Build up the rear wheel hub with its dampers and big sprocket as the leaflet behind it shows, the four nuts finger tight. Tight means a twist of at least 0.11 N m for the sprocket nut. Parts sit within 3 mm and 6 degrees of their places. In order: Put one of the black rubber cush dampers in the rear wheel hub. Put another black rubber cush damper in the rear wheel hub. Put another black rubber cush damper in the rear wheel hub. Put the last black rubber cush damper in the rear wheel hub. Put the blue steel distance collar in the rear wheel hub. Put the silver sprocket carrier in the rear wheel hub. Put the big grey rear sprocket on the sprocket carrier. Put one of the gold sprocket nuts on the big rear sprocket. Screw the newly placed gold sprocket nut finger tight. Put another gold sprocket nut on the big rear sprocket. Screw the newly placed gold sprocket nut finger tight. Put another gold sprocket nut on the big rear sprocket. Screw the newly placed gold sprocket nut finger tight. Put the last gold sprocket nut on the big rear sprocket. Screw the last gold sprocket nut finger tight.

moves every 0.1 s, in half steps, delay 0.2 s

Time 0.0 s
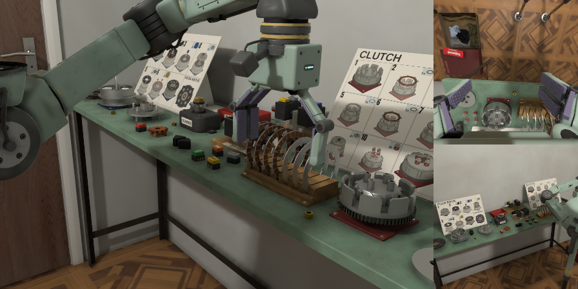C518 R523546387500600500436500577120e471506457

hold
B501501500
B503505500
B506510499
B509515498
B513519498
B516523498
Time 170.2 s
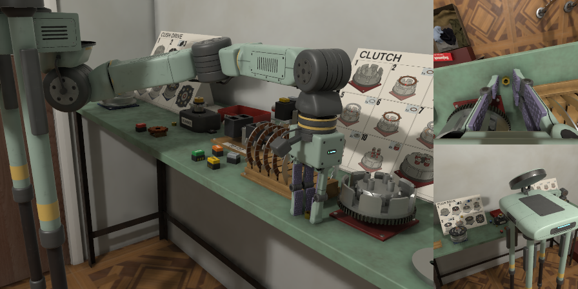C518 R543584417500600500456500590025e500528496

hold
hold
hold
hold
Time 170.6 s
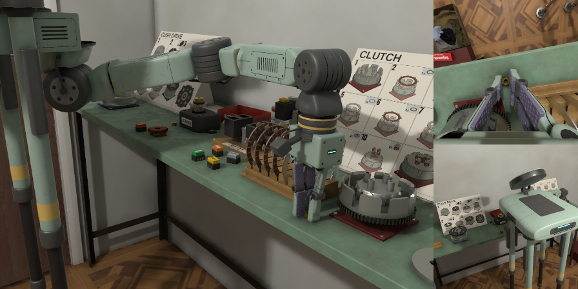C518 R543584417500600500456500590014e500528496

hold
hold
R500478500
R500450500
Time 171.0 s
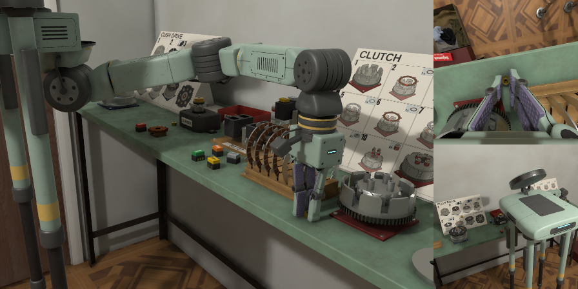C518 R543584417500600500456500590013e500528496

R498420500
R498400500
R496390504500496500500
R492388512502490500500
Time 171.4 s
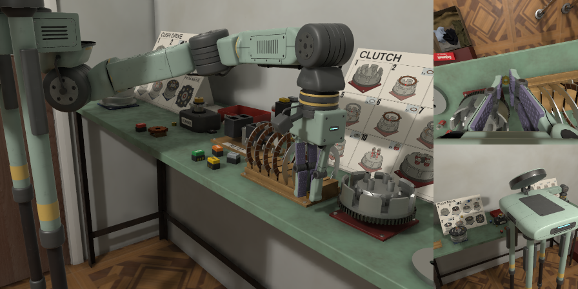C518 R543571417500600500456500590013e499523495

R475402537502468500500
R456426565500446500500
R439456590500426500500
R429482602500414502500
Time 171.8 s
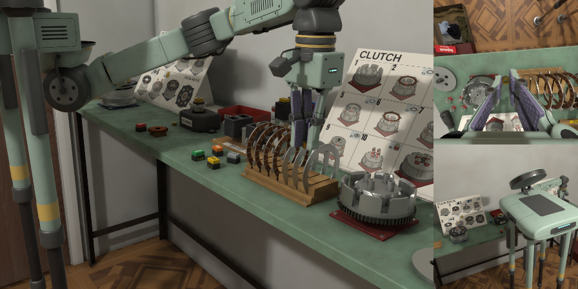C518 R540550422500600500442500582013e495512495

R427498604500410502500e472484627
R425502608500406502500e471500625
R425502608500408504500e463504619
R425502606500408504500e449496613
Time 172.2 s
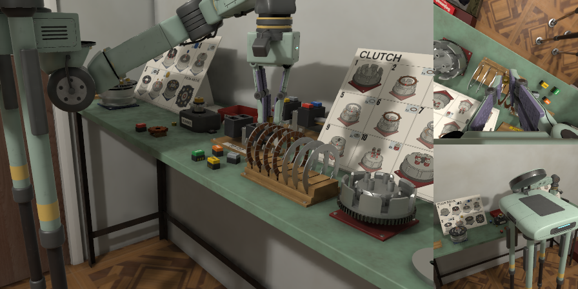C518 R525546443502600500405502533013e490505521

R425502608500406504500e445506611
R425500610500406502500e431500606
R425502608500408502500e421500602
R423502608502408502500e415508598
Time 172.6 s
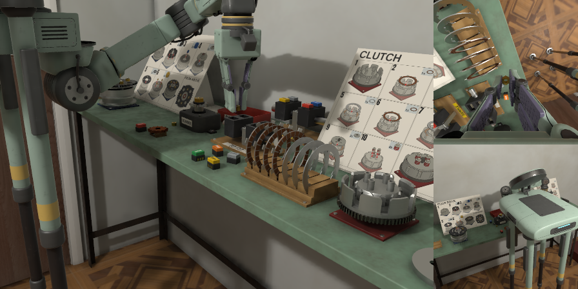C518 R508546469501600499409501459013e477505552

R425502606500408504500e403504589
R425502608500406504500e380494585
R425500606500408502500
R423502608502406502500
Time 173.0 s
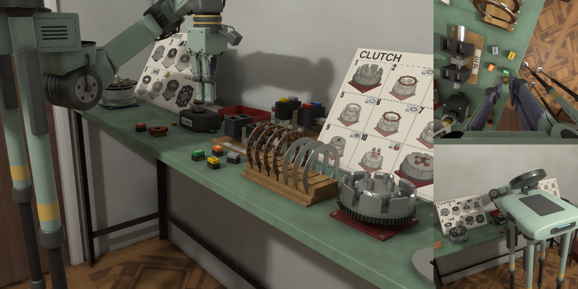C518 R495546489501600499447500415013e462506567

R423502606500408502500
R425502608500408502500
R425500610500406502500
R425500606500408502500e336518507
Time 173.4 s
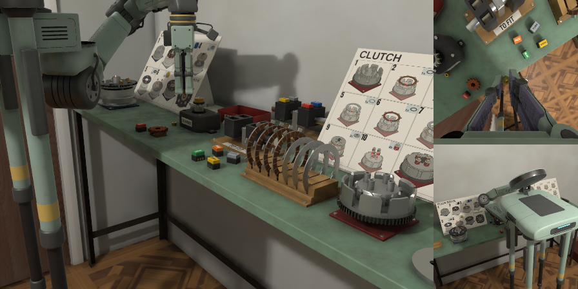C518 R479546511501600500511500401013e431504582

R423500606500408502500e336522491
R425502606502408502500e345520474
R425502608502406502500
R425500606502408500500
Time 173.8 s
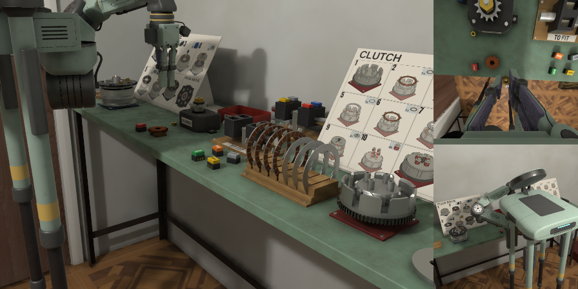C518 R462546537500600500577500436013e387509583

R425500606500410500500e374498424
R423500608500406500500
R425500606502408502500
R427502606502410502500
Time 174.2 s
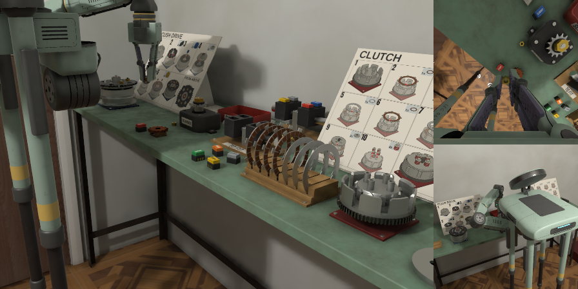C518 R448546557500600499599500490013e365511573

R427502608502410500500
R427500606502410500500e461504457
R423500608502406500500e473512473
R425502610502406502500e482508484
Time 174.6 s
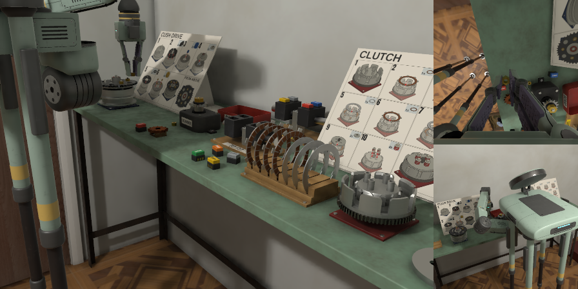C518 R433546579500600499585500553013e350509559

R423500610502406502500e490504490
R423500610502406502500e496504498
R427502608502410500500e502504506
R427502608502408500500e508496508
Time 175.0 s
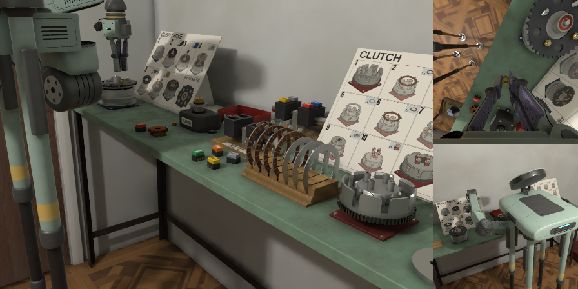C518 R417546602500600499533501595013e346511555

R429502602502414502500e513502518
R435504594502420502500e517502522
R454516569502442502500
R473524539504466502500e506492502
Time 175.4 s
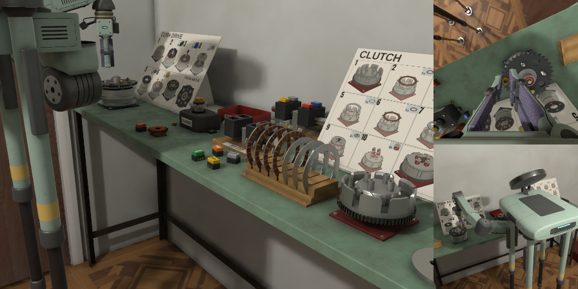C518 R403546624501600499470502595013e347511557

R490526518e498496496
R496522506502496500500
R500514502
R500506500
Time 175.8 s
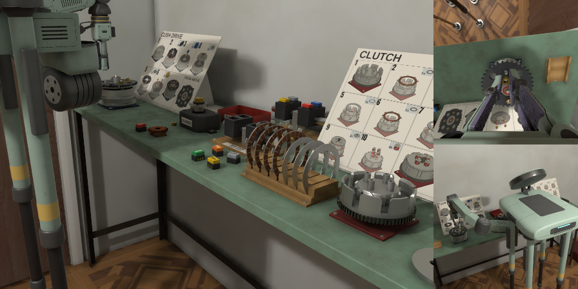C518 R398550632500600500450500586013e349511559

hold
hold
hold
R502512500500488500500
R502524500500480500500
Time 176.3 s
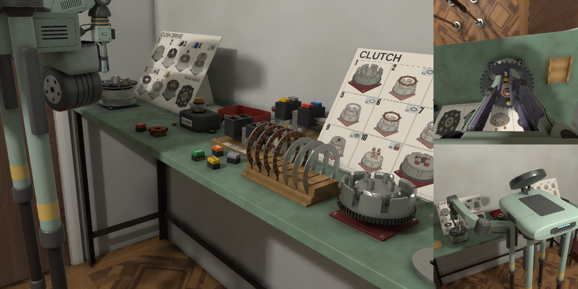C518 R397551632500600500449500586013e348512559

R502530502500484500500
R500528500498492500500
R500524500
R500518500
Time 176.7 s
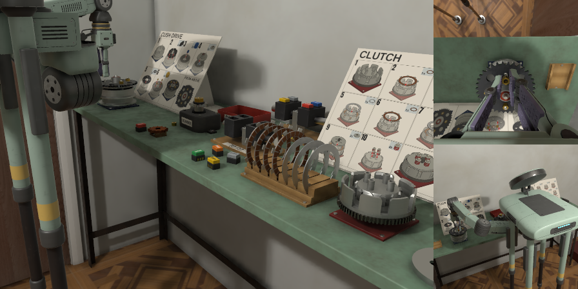C518 R398557632500600500440500580013e348513559

R500510500
hold
hold
R500504500
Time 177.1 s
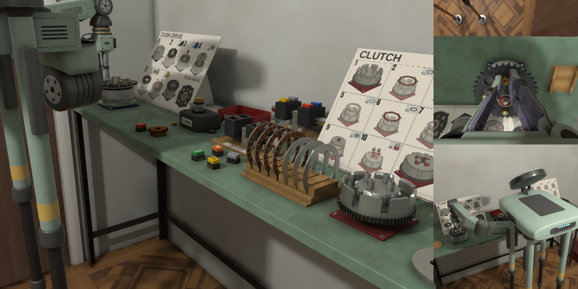C518 R398559632500600499440500580013e347514559

R500508500500508500500
R500508500500550500500
R500502500500594500500
R500502500500618500500
R500502500500624500500
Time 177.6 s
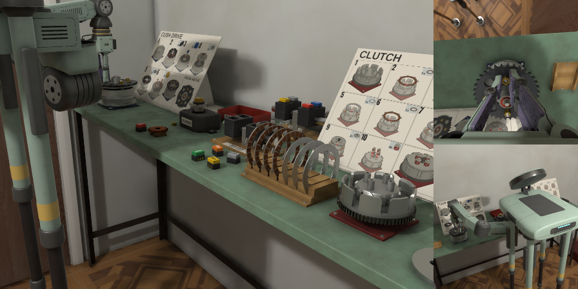C518 R398560632500600500460500592013e347517560

R500502500500622500500e498514504
R500502500498624500500e500506502
R500502500500622500500
R500502500500622500500e500496498
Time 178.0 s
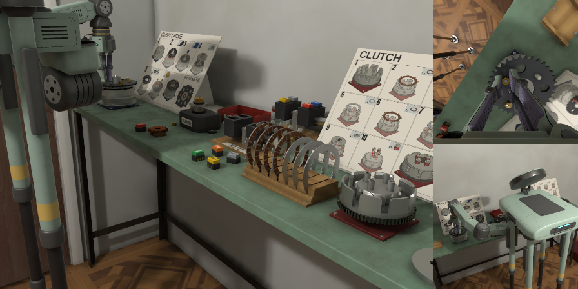C518 R398560632500600500547500588013e346520561

R502502500500620500500
R502502500500622500500e500506502
R502502500498622500500e500496498
R500502500500622500500e500494498
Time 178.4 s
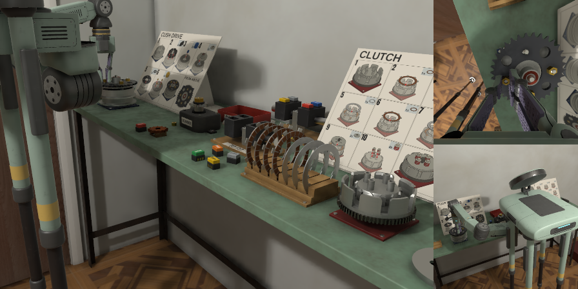C518 R398560632500600500596500529013e346520561

R500502500500624500500
R500502500500624500500e500498500
R502502500498624500500
R500502500500622500500e500504502
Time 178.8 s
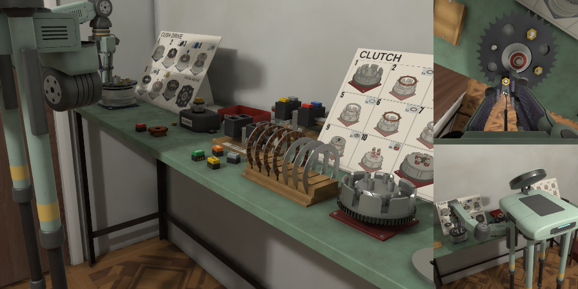C518 R398560632500600501583500444013e346521561

R500502500500622500500e500494496
R500502502500620500500
R500502502500620500500e500504502
R500502500500624500500e500494498
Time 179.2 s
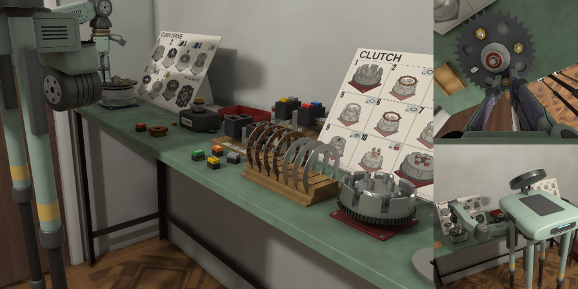C518 R398560632500600500507500400013e346520560

R500502500500622500500
R500502500500622500500e500500500
R500502500500620500500e502494500
R500502500500622500500
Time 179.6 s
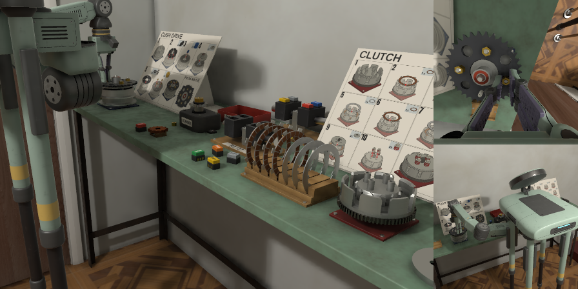C518 R398560632500600500427500432013e346520561

R500502500500624500500
R500502500500614500500
R500502500500572500500
R500502500500526500500
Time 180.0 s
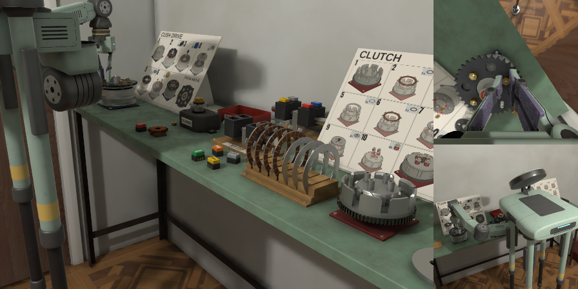C518 R398561632500600500401500514013e346522561

hold
R500502500500500500500
R500502500500500500510
R500502500500500500507
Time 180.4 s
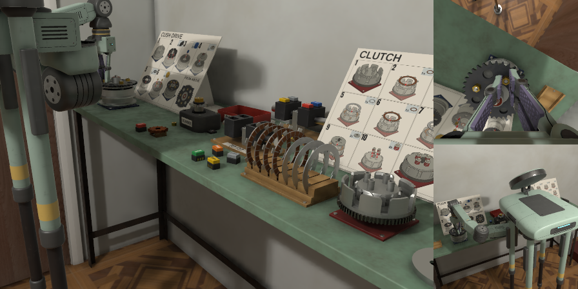C518 R398561632500600500411500545013e346524562

hold
R500502502
R500502502500492500500
R500500500500450500500
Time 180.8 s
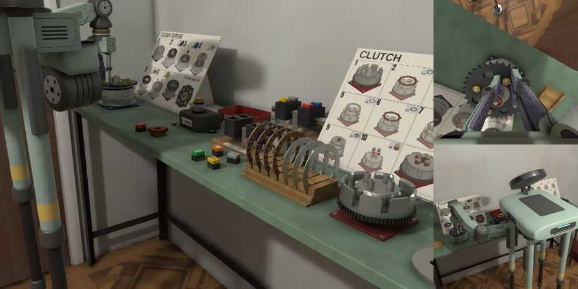C518 R398561632500600500411500545020e346524562

R500500500500406500500
R500500500500386500500e502470490
R500498500500382500500
R500498500500382500500
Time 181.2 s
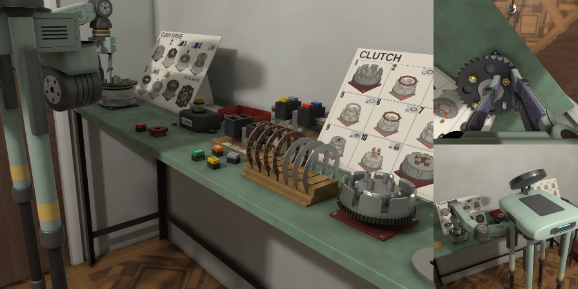C518 R398561632500600500400500501020e346523561

R500500500500382500500
R500500500500378500500
R500500500500380500500
R500500500500380500500e502492496
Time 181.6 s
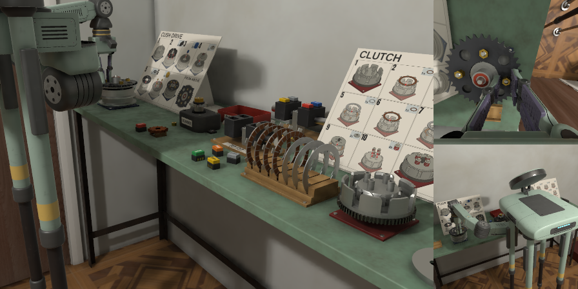C518 R398561632500600500435500424020e347516559

R498500500500380500500
R498500500502382500500e498504500
R498498500502380500500e496504500
R498500496500382500500e496504498
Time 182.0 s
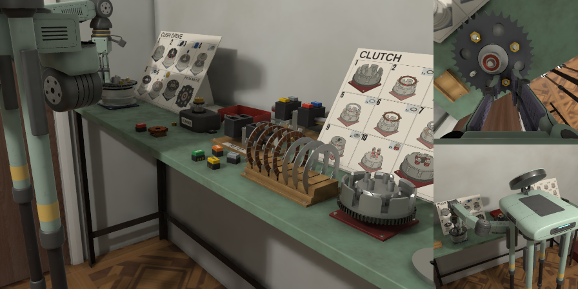C518 R398561632500600500528500404020e347513558

R496500494500380500500e496502496
R500500492500378500500
R502500494500380500500e498504500
R504500500500380500500
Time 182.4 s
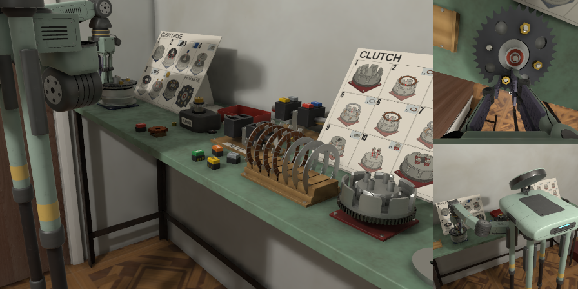C518 R397561631500600500587500451020e346514558

R504502504500382500500e502502504
R500500506500382500500e502502504
R496500508500380500500
R494500506500378500500e500502502
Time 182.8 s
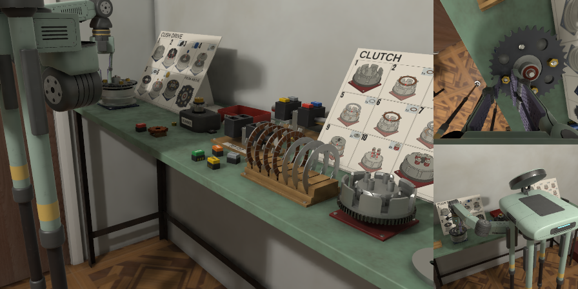C518 R398561631500600500594500535020e347513558

R494498502500382500500
R496502500500380500500e496510500
R498500498500378500500e496506498
R504500498500380500500e500496498
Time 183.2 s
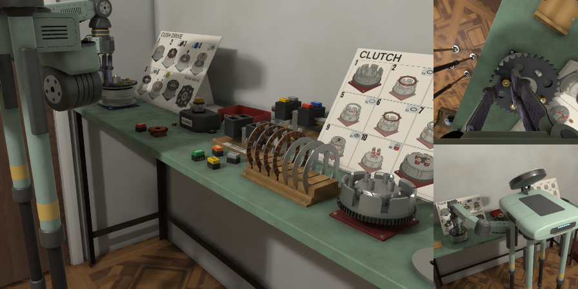C518 R397561632500600499532501595020e347513558

R508500498500388500500e502498502
R508500500500418500500e502506506
R502500502500454500480e502504504
R500500500500480500500
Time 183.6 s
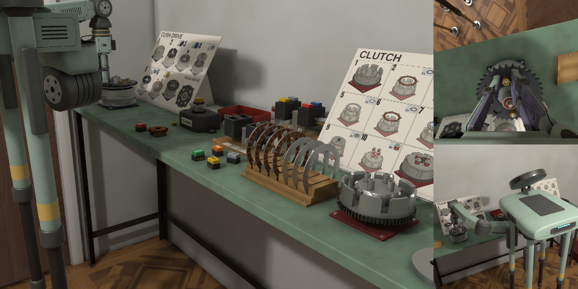C518 R398561632500600500452500588020e347513558

R500500498500494500500
hold
hold
hold
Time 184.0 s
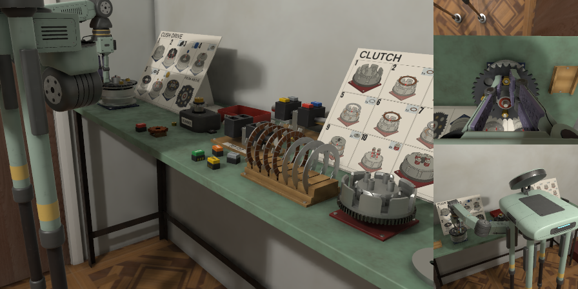C518 R398561632500600500440500580014e347513558

R500500500500508500500
R500500500500550500500
R500500500500596500500
R498500500500618500500
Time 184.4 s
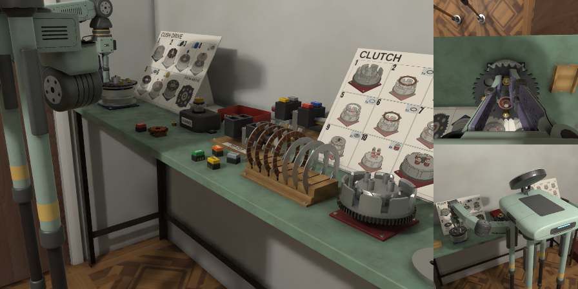C518 R398561632500600500445500583013e347513558

R500500500500622500500
R500500500500622500500
R500500502500624500500e500506502
R500500502500622500500
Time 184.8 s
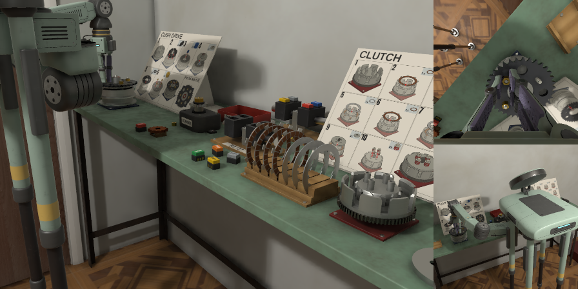C518 R398561632500600500537500593013e346520560

R500500502500622500500
R500500500500622500500e498498498
R502500500500622500500e500490496
R502500500500622500500
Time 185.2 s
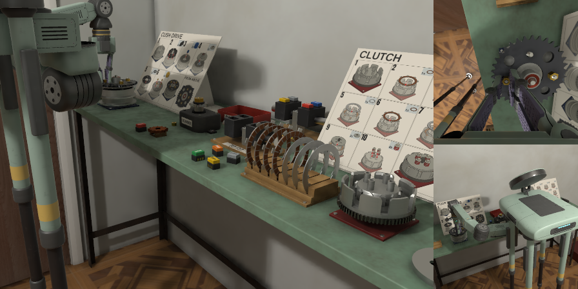C518 R397561632500600500592501540013e346521561

R502500502500624500500e500498498
R502500502500622498500
R500500500500620500500e498508502
R502500500500622500500e500494498
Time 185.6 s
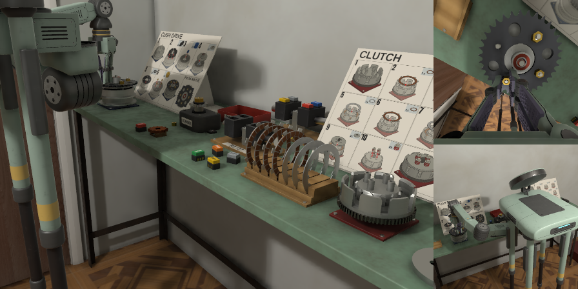C518 R398561632500600500588500453013e346520561

R502500500500624500500
R500500500500620500500e500506502
R500500500500622500500e502492498
R500500500500624500500
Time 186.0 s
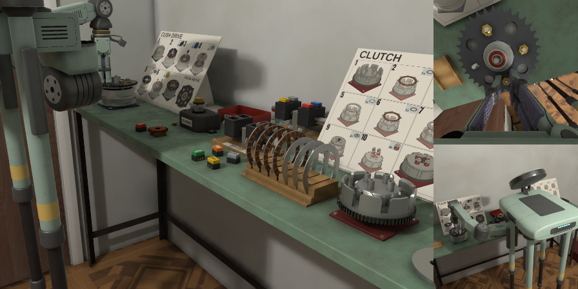C518 R398561632500600500509500400013e346521561

R500500500500622500500e500504502
R500500500500624500500e502494500
R500500500500624500500
R500500498500622502500e500508504
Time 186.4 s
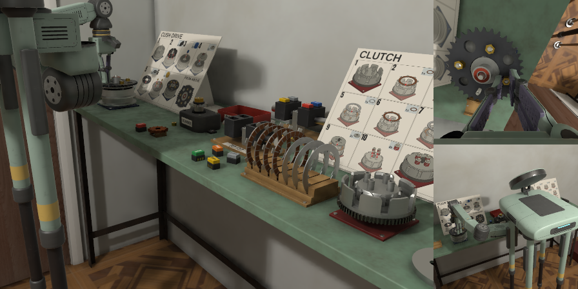C518 R398561632501600500427501432013e346520561

R498500498500624502500e500494498
R498500498500622500500
R498500500500614500500
R500500500500572500500e502508506
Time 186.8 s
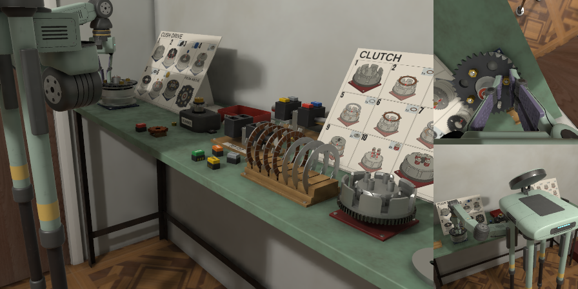C518 R398561632500600500401500515013e346521561

R500500500500528500500
hold
hold
R500500500500500500510
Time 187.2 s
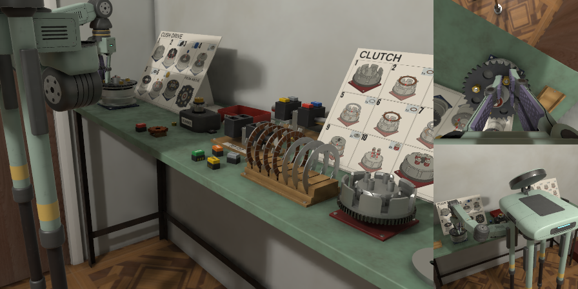C518 R398561632500600500411500545013e346522561

R500500500500500500507
hold
hold
R500500500500474500500
R500500502500428500500
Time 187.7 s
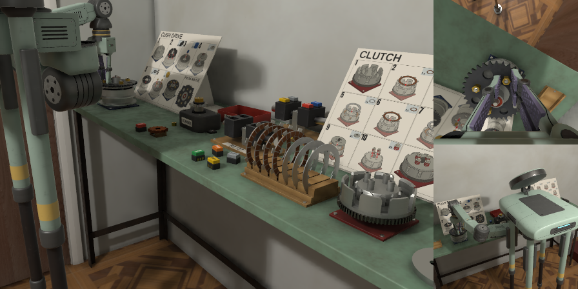C518 R398561632500600500411500545020e346522561

R500500502500392500500
R500500500500380500500
R500500500500382500500
R500500500500382500500e506468490
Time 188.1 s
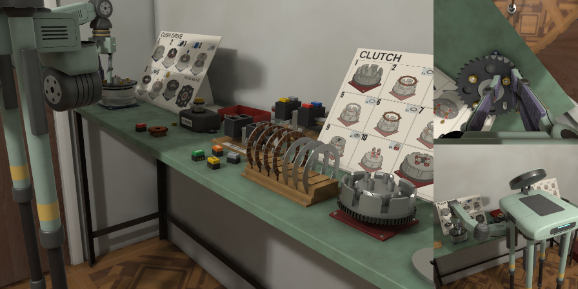C518 R398561632500600500401500490020e346518560

R500498500500382500500
R498498500500380500500e502486494
R498500500500378500500e500498498
R498502502500380500500e498500498
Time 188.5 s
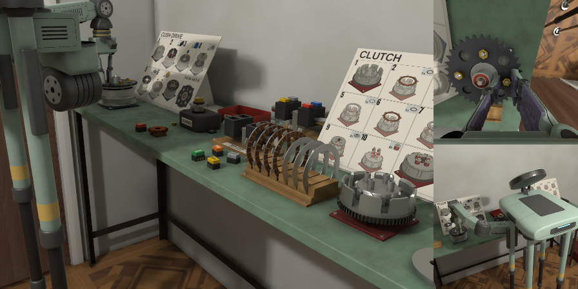C518 R398561632500600500434500425020e347513558

R500500500500382500500e498502500
R500500500502380500500
R498500498500378500500e496506498
R496500494500380500500
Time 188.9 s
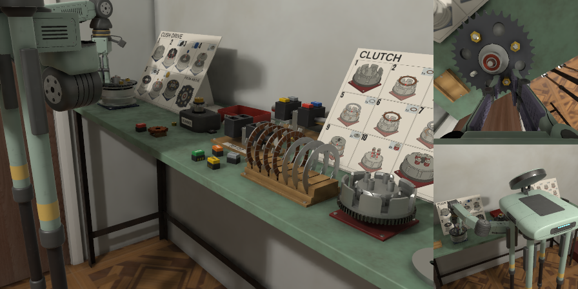C518 R398561632500600500517500401020e347513558

R498500494500382500500e494508496
R500498492500378500500e496502496
R504500496500378500500e500496498
R504500502500382500500e502500504
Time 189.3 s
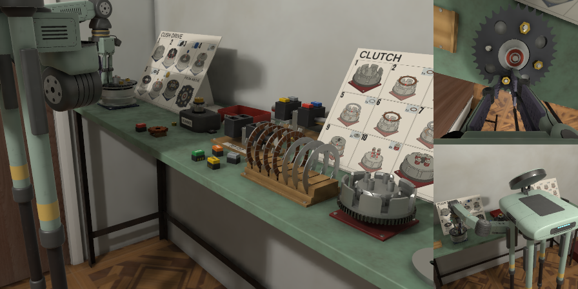C518 R397561631500600500587500450020e346513557

R502500506500378500500
R498502508500378500500e502508506
R494500508500380500500e502506504
R494500504500380500500e500502500
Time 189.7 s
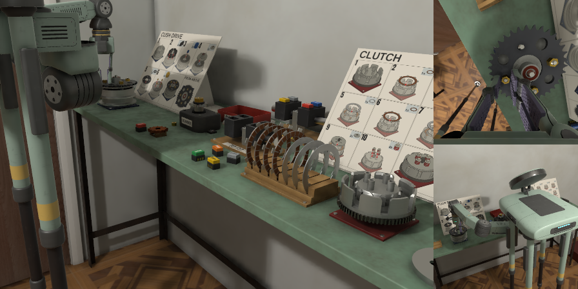C518 R398561631500600500594500535020e347513558

R494498500500380500500e498500498
R496500496500378500500
R502502496500380500500e498500498
R508500500500380500500e502502504
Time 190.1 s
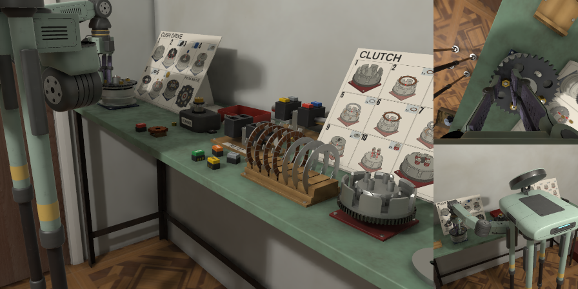C518 R397561632500600500522500598020e347513557

R510500502500402500500e506494504
R504500500500436500500e504496502
R500500500500468500480
R500500500500488500500e498510504
